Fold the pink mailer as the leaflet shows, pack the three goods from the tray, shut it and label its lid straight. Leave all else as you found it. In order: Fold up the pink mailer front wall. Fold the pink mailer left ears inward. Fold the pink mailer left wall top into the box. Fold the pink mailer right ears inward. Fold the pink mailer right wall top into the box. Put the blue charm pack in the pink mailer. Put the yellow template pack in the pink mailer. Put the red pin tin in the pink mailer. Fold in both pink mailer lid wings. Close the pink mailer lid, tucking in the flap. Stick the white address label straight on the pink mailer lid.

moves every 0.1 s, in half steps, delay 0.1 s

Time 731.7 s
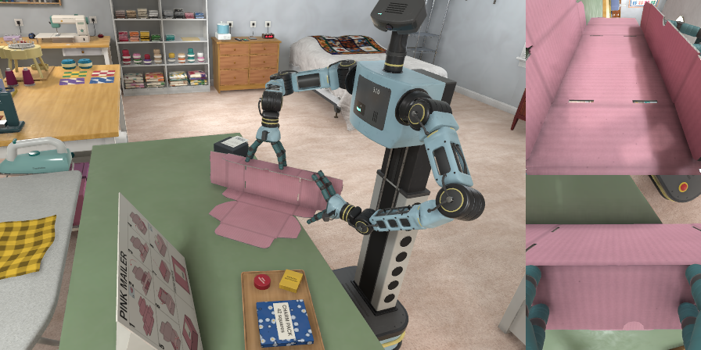C530 R509659554495599487593500463112t519433631i519566631m481566631r481434631e524610637 L551682533425501567502400503111t519591616i519405612m481406613r481592615e635633455

Lt500483512i500521515m500521514r500480514
Rt500505502i500493503 Lt500483511m500524514r500476514
Lt500484509i500520511m500519510r500482510
Rm500501500 Lt500487507i500515508
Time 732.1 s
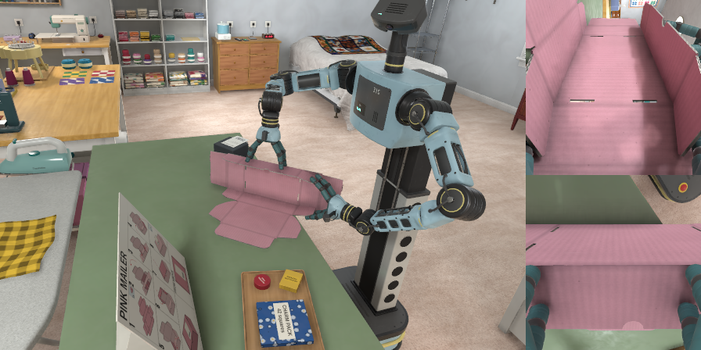C530 R509659554495599487593500463112t519433631i519566631m481566631r481434631e524610637 L551682532425501566502400503111t519577626i519421625m481426628r481573628e635633455

Lt500488506i500513506m500507503
Lt500490504i500511504m500503501
Li500509503
Rt500505502r500500501
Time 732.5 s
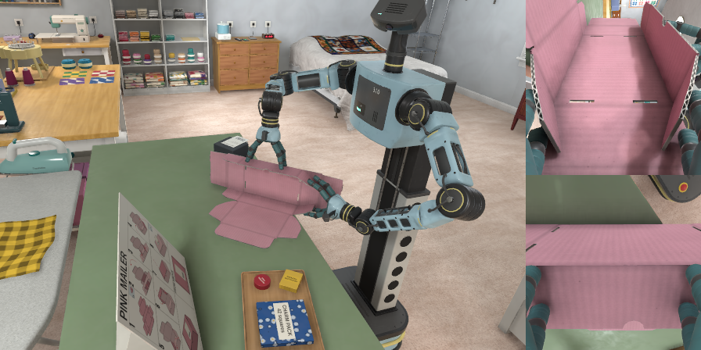C530 R509659554495599487593500463112t519434631i519567631m481566631r481435631e524610636 L551682532425501566501400503111t519565632i519434631m481434631r481566631e635633455

Rr500499500 Lt500498501i500505502m500502500r500497500
Ri500492503 L493500505t500501499i500501500m500512500r500488500
L485500508t500502499i500499500e486504501
L477500511t500501500i500501500m500508500e477506501
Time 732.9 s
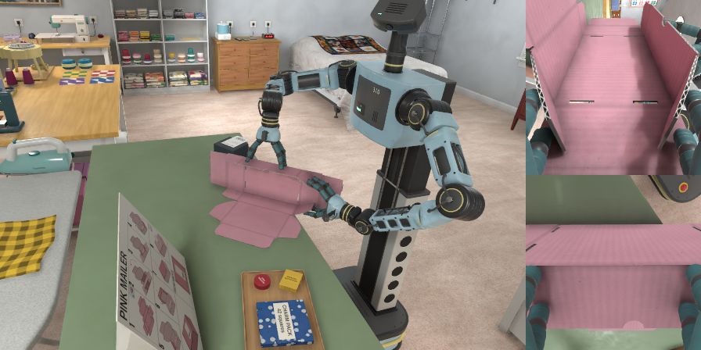C530 R509659554495599487593500463112t518434631i519567631m481566631r481434631e524610636 L551682533425501567501400503111t519565631i519435631m481441632r481559632e635634455

L472500513t500493502i500510503m500502502r500497502e473508503
L465500515
Rt501506502m500500499 L458500516t500491502i500510502m500505502r500496502
Ri500492503 L452500521e461516511
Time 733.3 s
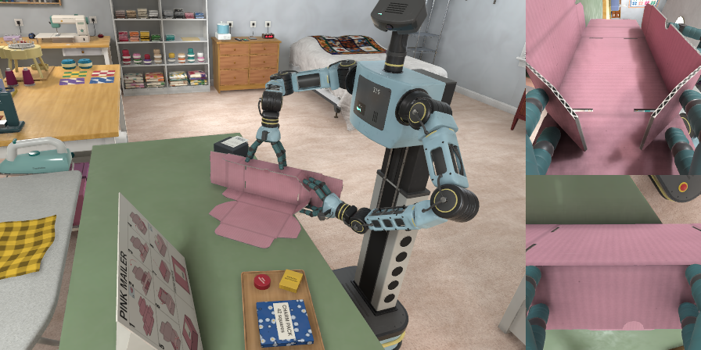C530 R509659554495599487593500463112t518433631i519566631m481566631r481434631e524610637 L546682535425501567501400503100t519559633i519442633m481445633r481554633e631635456

L446500524i500505500e455516511
L442500526t500498500i500505500m500505500r500495500e451516513
L440500525t500497500i500507501m500506500r500494500e450514514
Rm500500501r500501500 L440500525t500495500i500508501m500507500r500493500e451514515
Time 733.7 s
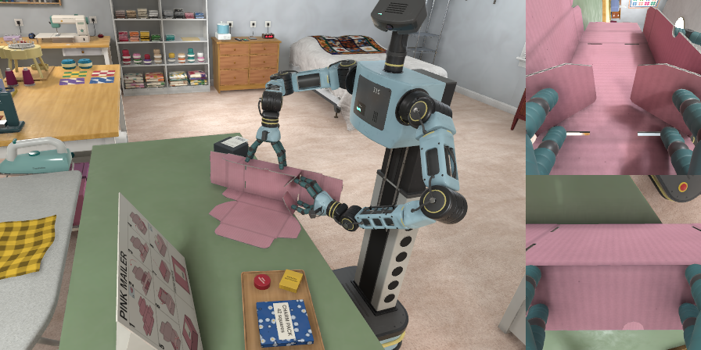C530 R509659554495599487593500463112t519434631i519566631m481566630r481433631e524610637 L539682538425500566502400502091t519555633i519448633m481450633r481550633e625637457

L443500524t500494500i500508500m500508500r500492500
Rm500499501 L445500523t500494500i500509500m500509500r500491500
L447500523t500493499i500509499m500510499r500490499e454508515
L458500516t500492499i500510498m500511498r500489498e461504511
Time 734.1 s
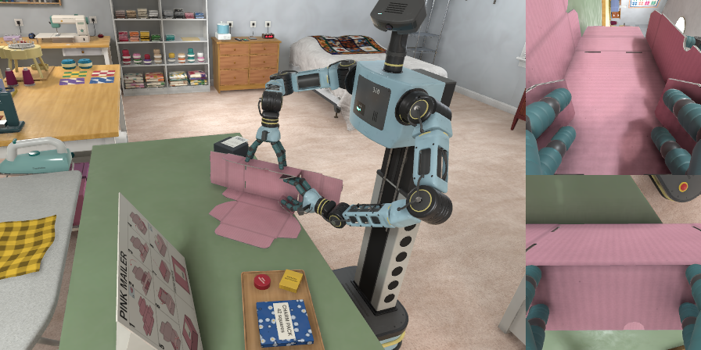C530 R509659554495599487593500463112t519434631i519567631m481567631r481434631e524610637 L530682541426500567502400502072t519548633i519459634m481460633r481541633e618640460

Rt500506502i500491503 L475500510t500492499i500508498m500507499
Lt500499499i500499499m500498499r500501499
Lt500504499i500492500m500492500r500508500
Rt500506503 Lt500507499i500489500m500489500r500511500
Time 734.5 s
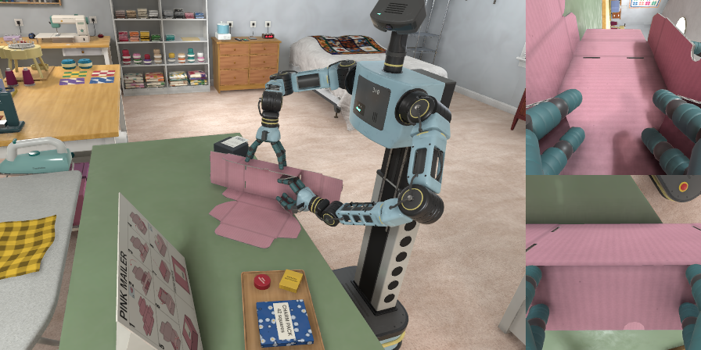C530 R509659554495599487593500463112t519434631i519567631m481567631r481434631e524611637 L526682543425501567501400503058t519540632i519466632m481465632r481534632e613640461

Lt500507500i500489500m500490500r500510500
Rm500498501 Lt500506500i500491500m500492500r500508500
L499500501r500506500
Lt500503499i500495499m500496499
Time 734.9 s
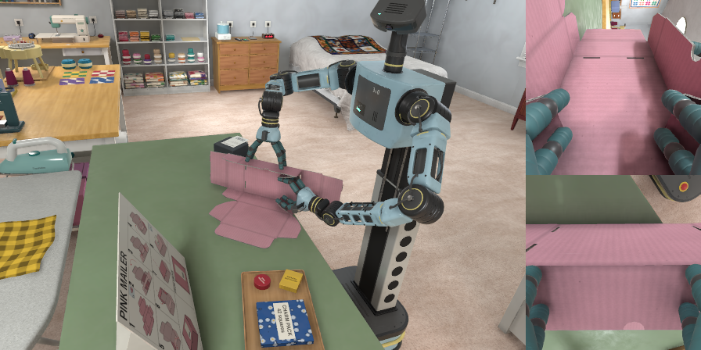C530 R509659554494599487593500463112t518434631i519566631m481566631r481434631e524611637 L526682543425501567501400503075t519547632i519456632m481454632r481546632e613640461

Lt500503499i500495499m500496499r500504499
Ri500491504 Lt500506500i500492499m500493499r500506499
Rr500500501 L500500500t500508500i500490499m500492499r500508499
Lt500507500i500491499m500493500r500507500
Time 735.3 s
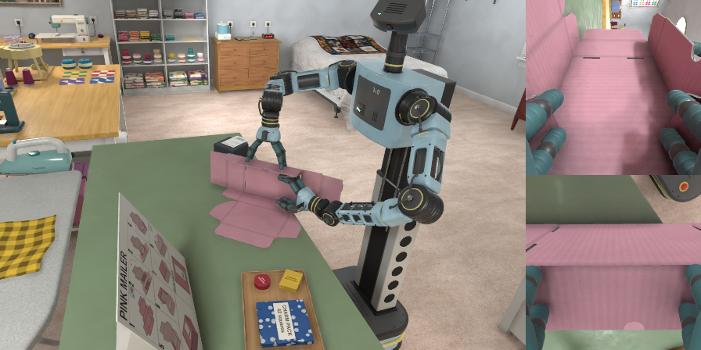C530 R509659554494599487593500463112t518434631i519566631m481566631r481434631e524610636 L526682543425501567501400503085t519552631i519450632m481449631r481551631e613640462

Lt500505499i500492499r500505500
Rt501506502i500490503m500498500 L501500499t500504499i500494499
L523500489i500495499
Rr500500499 L553500477i500496499
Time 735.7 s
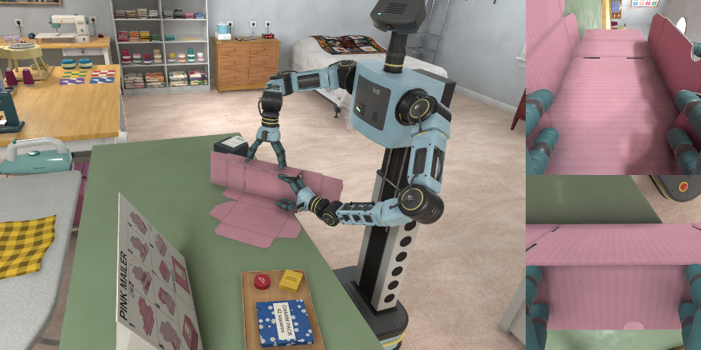C530 R509659554495599487593500463112t519434631i519566631m481566631r481434632e524610636 L526682542425501567501400503099t519558631i519443631m481443631r481557631e614640461

Rt500506501 L578500467
L590500462
L594500461
Rm500498501 L593500459i500499500
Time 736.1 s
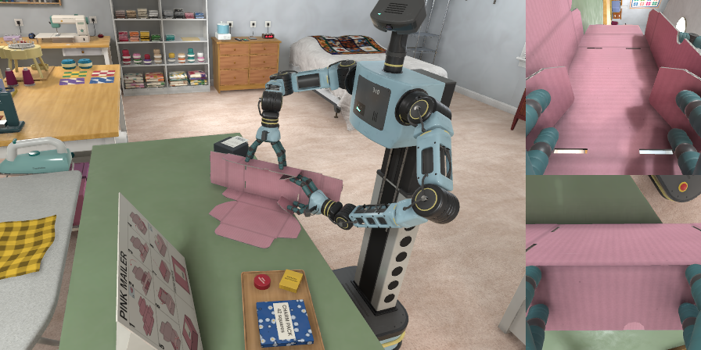C530 R509659554495599487593500463112t518434630i519566631m481566631r481434631e524611637 L538682537425501566501400503101t519558631i519441631m481443631r481557631e620637457

L571500469t500499500
R501518501499500501500 L542500484i500502501
Rt501506503
hold
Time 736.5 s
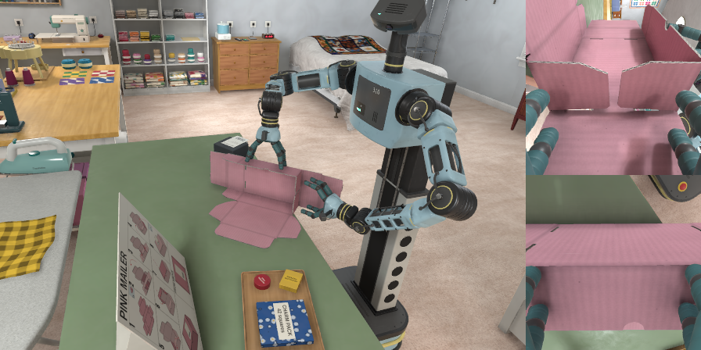C530 R509659554495599487593500463112t518434630i519566631m481566631r481434631e524611637 L549682533425501566501400503100t519558631i519441631m481443631r481557631e628631453

Rr500501501 Li500501500
Li500501500
Rm500499501
hold
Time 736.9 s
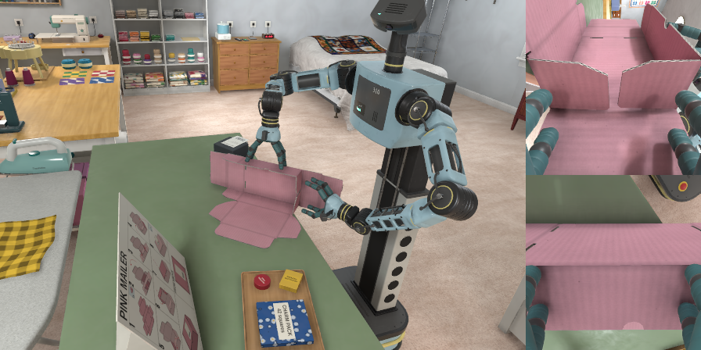C530 R509659554495599487593500463112t519434631i519566631m481566631r481433631e524611637 L549682533425501567501400503098t519558631i519443631m481443631r481557631e628631453

L503498497495500503500t500492501i500506500m500507500r500493500
L515492484477500517500t500487501i500511500m500511500r500488500
L528486469458498535500t500487499i500511500m500511500r500488500
Rt500507503 L539482460445496547500t500489492i500511495m500511494r500489493
L546480455438496552500t500487485i500511488m500512488r500488487
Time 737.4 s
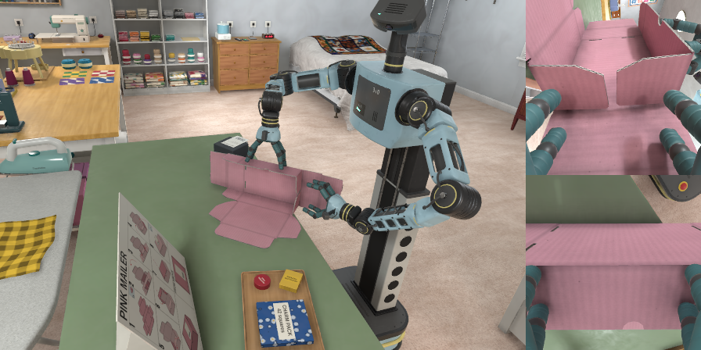C530 R509659554495599487593500463112t519434631i519566631m481566631r481434631e524611637 L551681531425502566509401513078t519546631i519451631m481452631r481548631e630629452

L547478456436496553500t500489487i500515484m500515484r500486484
L549478458434498553500t500495493i500505492m500505492r500495492
L549478463434498553500t500496496i500505494m500505494r500495494
Rr500501500 L551478467435496555500t500500499i500499500m500499500r500500499
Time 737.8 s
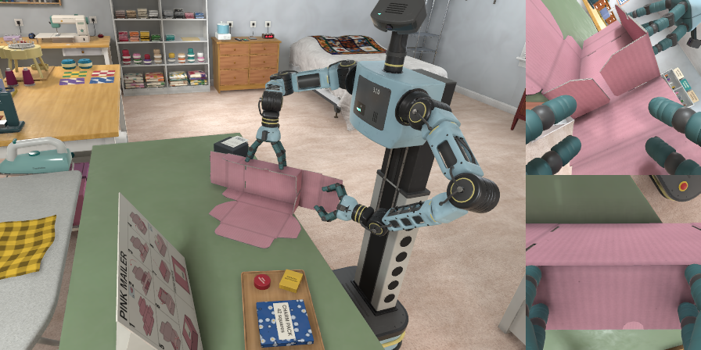C530 R509659554495599487593500463112t518434631i519566631m481566631r481434631e524611637 L560677522423504563538422550051t519533617i519465619m481466618r481534618e639619448

L554480473435496555500t500496499i500506499m500505499r500494499
Rm500499500 L554478476435496555500t500499499i500502499m500502499r500497499
Rr500501501 L555480477435498555500t500495498i500507497m500507497r500493497
L556480486438498552500t500500499i500500499m500500499r500499499
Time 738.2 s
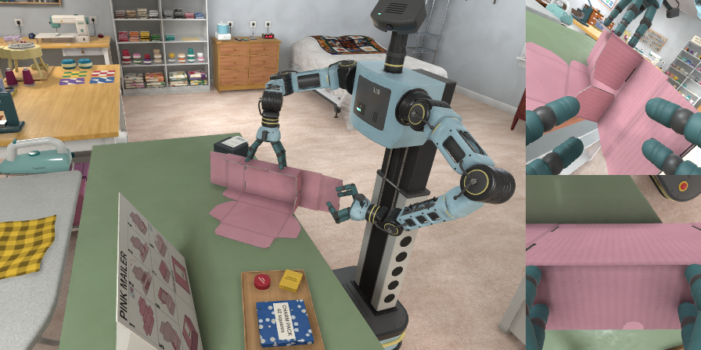C530 R509659554495599487593500463112t518434631i519566631m481566631r481434631e524611637 L567674518421503561553454572045t519530615i519469617m481469617r481530616e643614447

L557484511445498547500t500497498i500505498m500505498r500495498
Rr500502500 L559486545454498539500t500502500i500499498m500498499r500503500
Rt501508502i500491503 L557494586470498524500
L553498615
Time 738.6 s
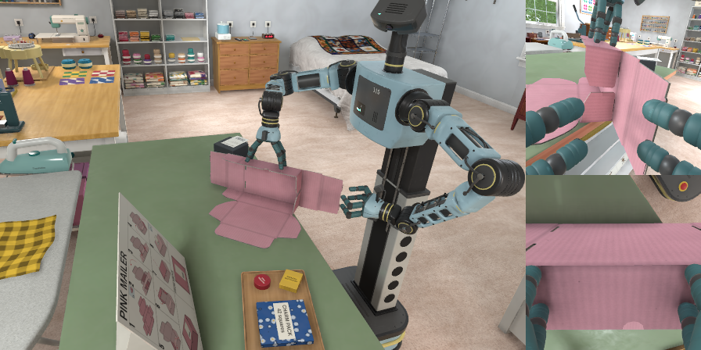C530 R509659554495599487593500463112t518434631i519566631m481566631r481434631e524611637 L577671518419501559559494581039t519528614i519472615m481472615r481527614e646610447

L548502632
L544502628e506582535
L531502592
Rr500501501 L516500552
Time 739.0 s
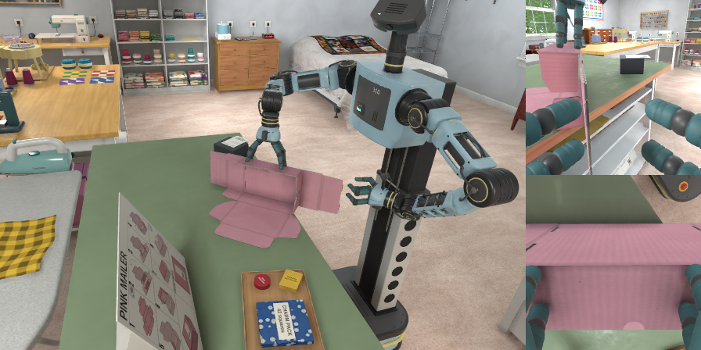C530 R509659554495599487593500463112t519434631i519566631m481566631r481434631e524611637 L586671539418501557557503582043t519530614i519470614m481470615r481530615e648623452

L505500521
L500500506500502500500
Rt500507503
hold
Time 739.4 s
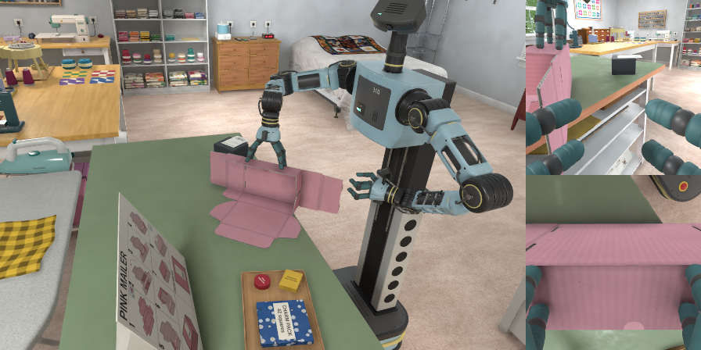C530 R509659554495599487593500463112t519434631i519566631m481566631r481434631e524611637 L587671544419501558558503581043t519530614i519470614m481469615r481530615e648624453

L485502508
L461502519
L444500512
L440498489
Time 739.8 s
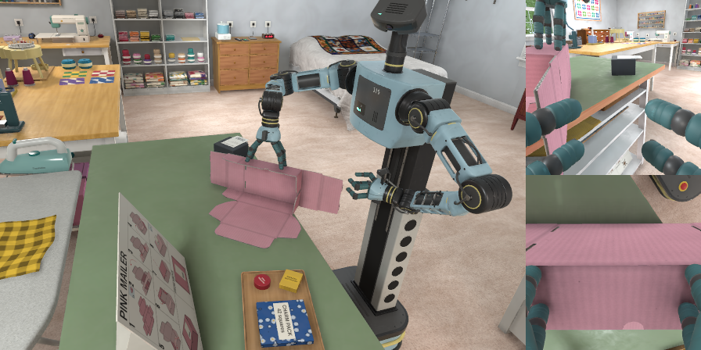C530 R509659554495599487593500463112t519434631i519566631m481566631r481434631e524611637 L585671545419501558558503581043t519530614i519470614m481469615r481530615e647626454

L441498464
L445498445500502500500
L444498437500504500500
L444498434500506500500
